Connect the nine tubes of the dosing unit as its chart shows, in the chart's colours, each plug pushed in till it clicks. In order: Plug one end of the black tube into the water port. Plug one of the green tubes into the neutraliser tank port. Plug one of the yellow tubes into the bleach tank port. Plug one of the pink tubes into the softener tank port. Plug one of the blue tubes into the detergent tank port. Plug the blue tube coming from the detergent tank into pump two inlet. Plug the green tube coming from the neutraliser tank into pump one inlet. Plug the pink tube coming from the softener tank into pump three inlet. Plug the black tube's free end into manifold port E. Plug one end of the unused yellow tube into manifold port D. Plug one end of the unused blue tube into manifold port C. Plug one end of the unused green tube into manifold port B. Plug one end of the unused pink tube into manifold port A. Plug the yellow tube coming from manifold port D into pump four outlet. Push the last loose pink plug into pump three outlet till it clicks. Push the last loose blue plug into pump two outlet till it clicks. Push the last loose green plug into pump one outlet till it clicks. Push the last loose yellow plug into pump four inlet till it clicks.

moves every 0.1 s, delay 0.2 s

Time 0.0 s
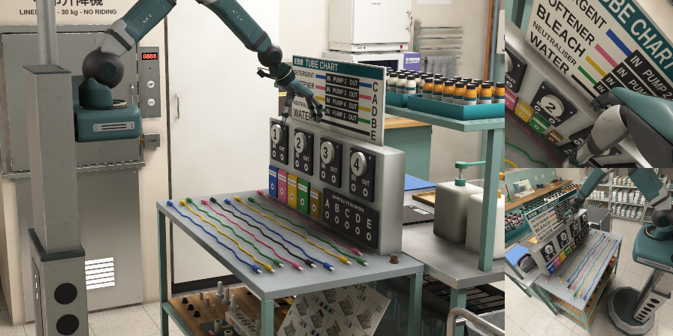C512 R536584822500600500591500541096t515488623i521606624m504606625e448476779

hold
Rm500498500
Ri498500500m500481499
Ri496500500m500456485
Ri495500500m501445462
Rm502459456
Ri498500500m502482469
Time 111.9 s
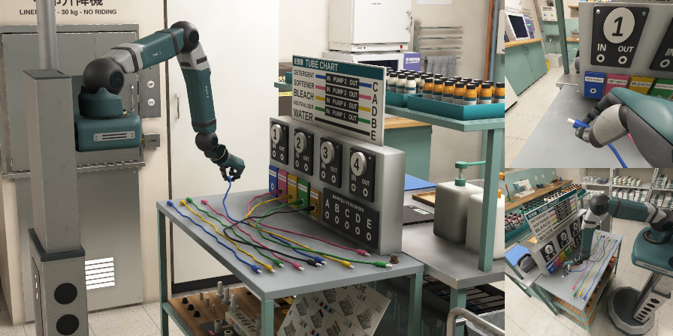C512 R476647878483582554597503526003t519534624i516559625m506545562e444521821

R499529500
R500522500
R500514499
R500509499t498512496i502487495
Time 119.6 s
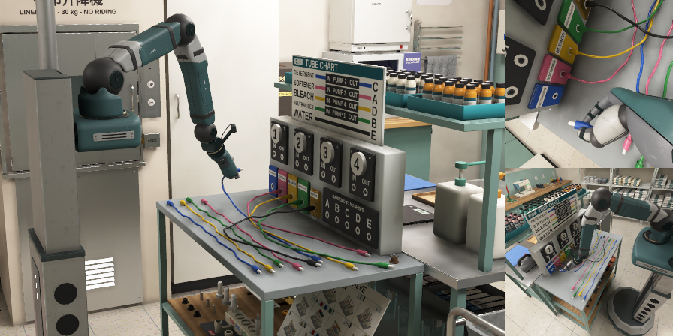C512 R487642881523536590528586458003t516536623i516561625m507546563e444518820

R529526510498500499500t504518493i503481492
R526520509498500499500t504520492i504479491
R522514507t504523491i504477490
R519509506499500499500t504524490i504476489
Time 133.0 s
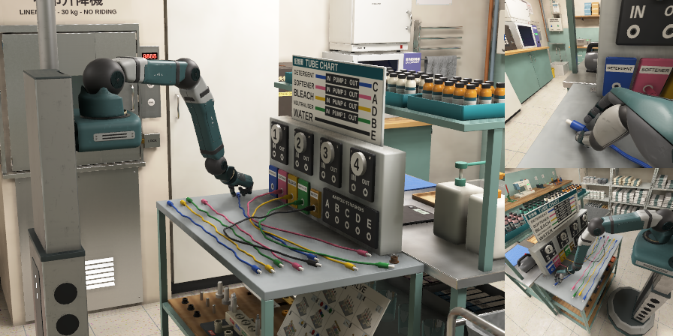C512 R485666900484576563597500525011t515529624i515565626m506544574e444549825

R499505502
hold
R500504500
Rt498499500i499501500
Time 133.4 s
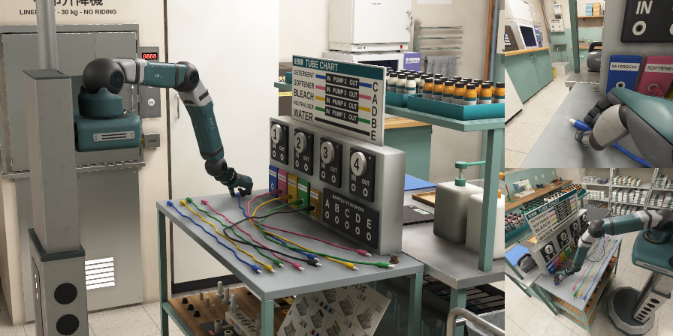C512 R485667901484576563597500525010t516529624i516564625m506544574e444550826

Rt498502500i499498500
Rt499505500i500495500
hold
Rt499505500i501494500
Rt499500500i501494500
Rt499508497i501491497m500500499
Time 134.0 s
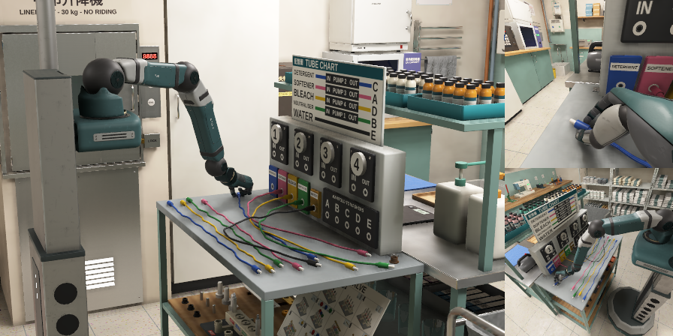C512 R485666901484576563597499525006t516532625i516561626m506544574e444550825

Rt500518493i502482492m500500497
Rt502528488i505474487
Rt502528488m500500497
R499503499t502527489m500500497
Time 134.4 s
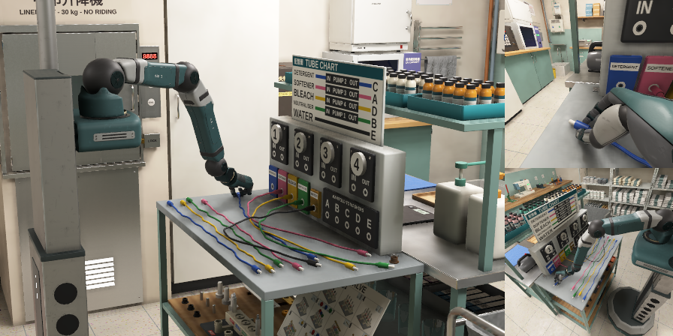C512 R485667901484576563597499525003t517533624i516558625m506544572e444550826

R499502499m500500497
R499501499m500500497
R499500499
R499499499m500500497
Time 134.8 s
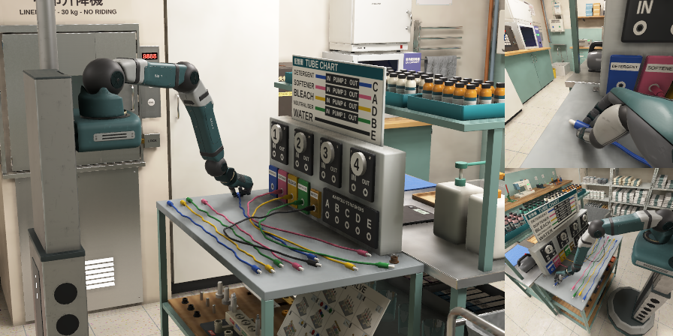C512 R485667901484576563597500525002t517534624i516558625m506544568e444550826

R500498500t502526489i505475488m500500497
R500496500t501519494i503482493m500500497
R500495500t500511496i502489496m500500497
R500496500
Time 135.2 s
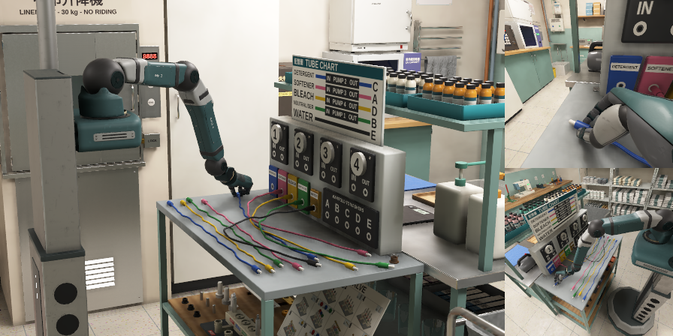C512 R484666901484576563597500525003t516534624i516558625m507544565e443549826

Rt501512496m500501498
hold
hold
R502498498502504504500
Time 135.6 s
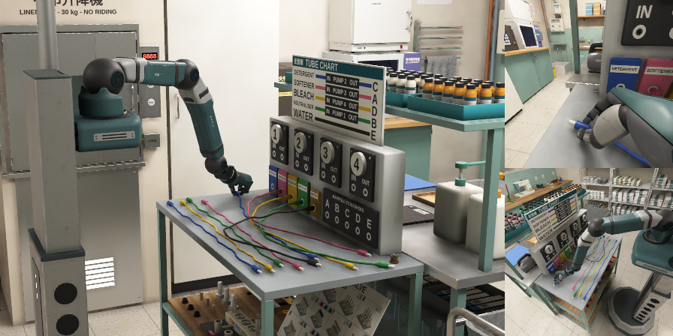C512 R484665901484576563597500525004t516533624i516559625m507545563e444548826

R505495497504508508500
R508493495506513514500
R509492494507517518500
R511490493508521522500
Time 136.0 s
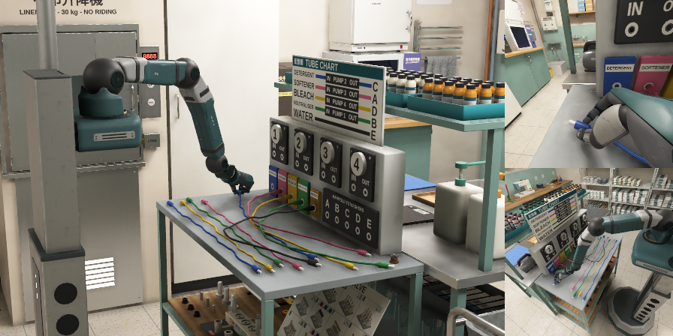C512 R486663900482571568598510515004t516533624i516559625m507546562e444547825

R512489492509523523500
R513491490510525523500
R514493489510525522500t502515496i502486495
R515496489509525521500t502514496i502487495
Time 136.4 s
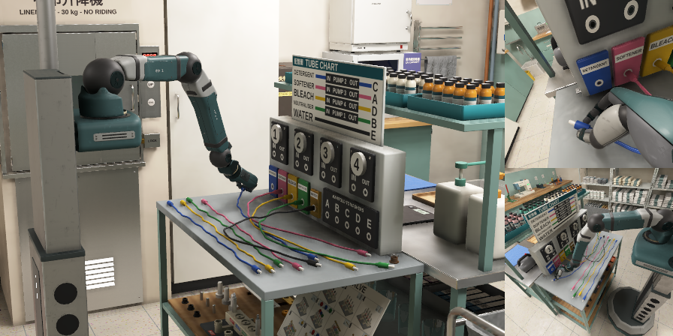C512 R492658897488554583588545484004t516533624i516559625m507545562e446542824

R516499488508525521500t502516495i502484494
R517500487508526520500t502519493i503481493
R516500487508526519500t503522492i504479491
R514500488508524517500t503524490i504476489
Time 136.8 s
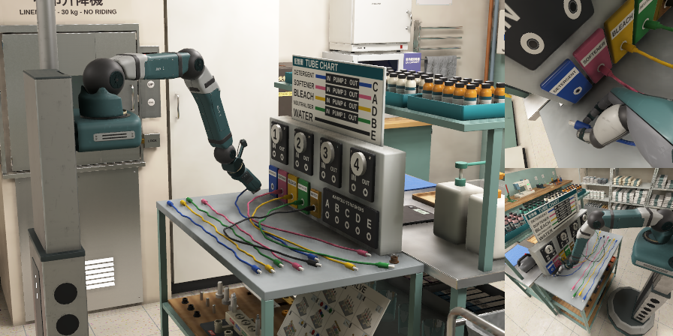C512 R498657893503543590564568465003t516534624i516559625m507545562e448540822

R513500489506521515500t504527489i505474488
R510500492505517511500t503520492i501480491
R507500494503512508500t504511496i499487495
R504500497501506504500i502489496
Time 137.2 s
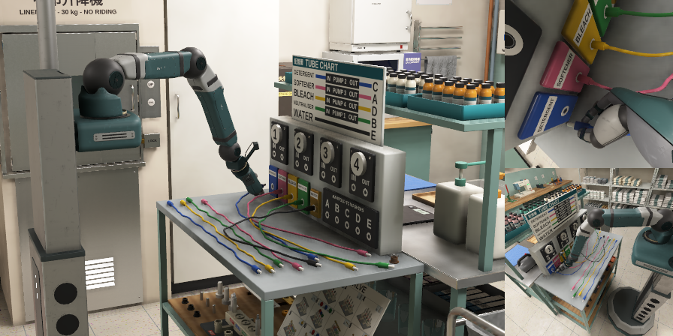C512 R504657889522537590535583457003t514535624i516559625m507545562e450539821

R502499499
hold
hold
R501500501503504501500
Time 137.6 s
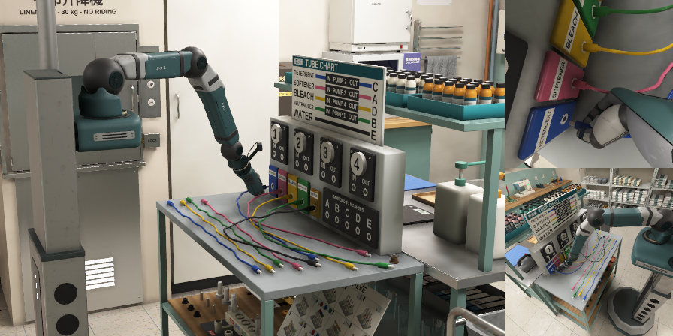C512 R505657888525537589530585456003t516534624i516559625m507545562e450538820

R503500502505507502500
R504501503505506502500
R505500503503504501500
R505500502
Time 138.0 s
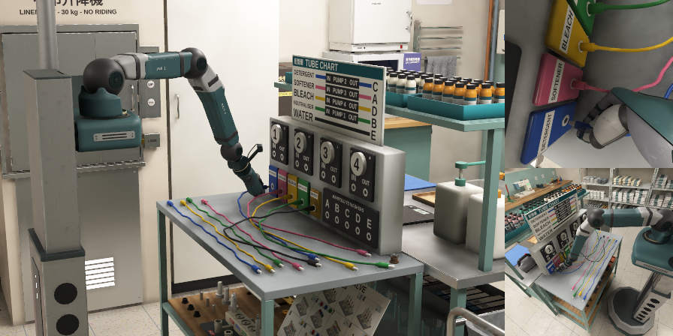C512 R506657889531533589525588459003t516534624i516559625m507545562e450540820

R505500501t500511497i502487496
R504500502
R504499502
hold
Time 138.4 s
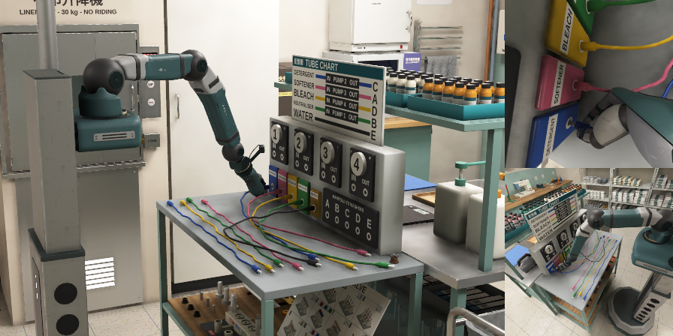C512 R508657890532532589524588459003t515534624i516559625m507545562e451541820

hold
Rt502515495i503484494
Rt502518494i503481492
Rt503522492i505476490
R501500502t503525490i505474488
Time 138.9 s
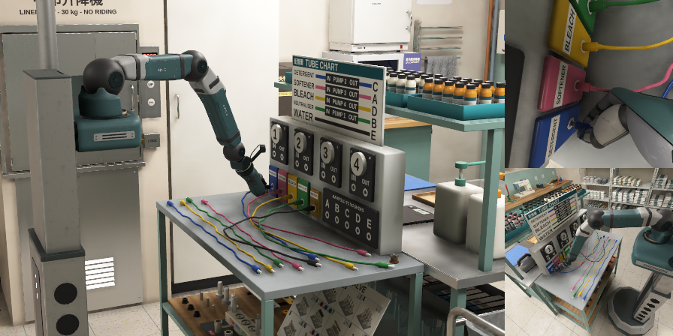C512 R509657890532533589524588459003t515534624i516559625m507545562e451541820

R502499503t504528488i506471486
R502499503500500500500
hold
hold
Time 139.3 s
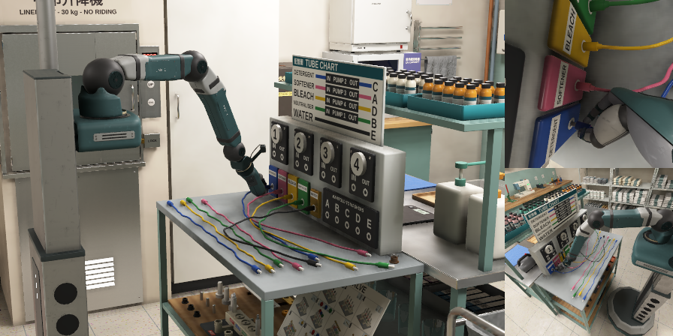C512 R509657890532533589524588459002t514535624i516559625m507545562e451541820

R502499503
R503498504
R504498504
R506498505
R507498506
hold
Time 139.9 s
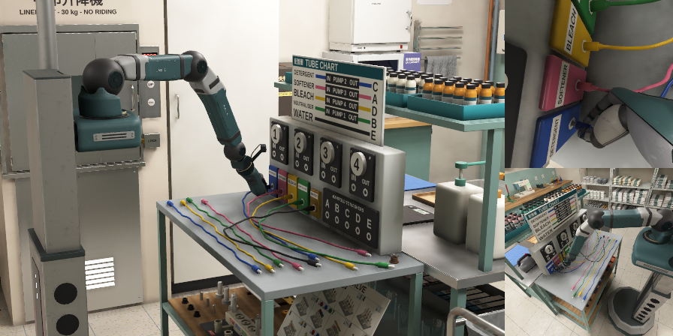C512 R509657891532533589524588459002t514535624i516559625m507545562e451542820

hold
hold
hold
R501499502t504525490i505473488m500499501
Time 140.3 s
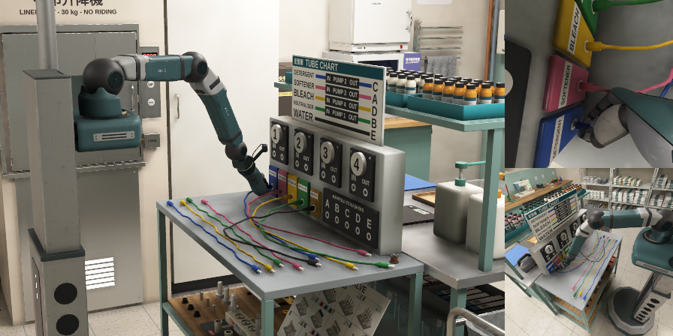C512 R510657891532533589524588458002t514535624i516559625m507545562e451542820

R499499500500500500500t502513495i502486494m500500502
R498500500t501499500i500500499m500497507
R496500499500500501500t501493501i500505500m500499510
R492501498500501502500t501493501i500505500
R489501497500501502500t500494501i499504500
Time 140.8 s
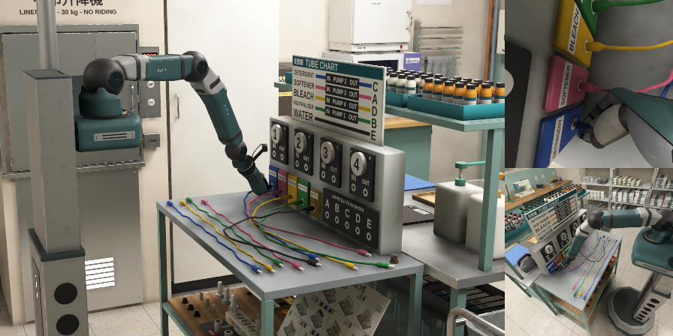C512 R510656891532534589523588458004t515533624i515562625m507543569e451541820

R490500497500501502500t500498500i499503500m499500502
R492500498500501502500i499500500
Ri500499500
Rm500500501
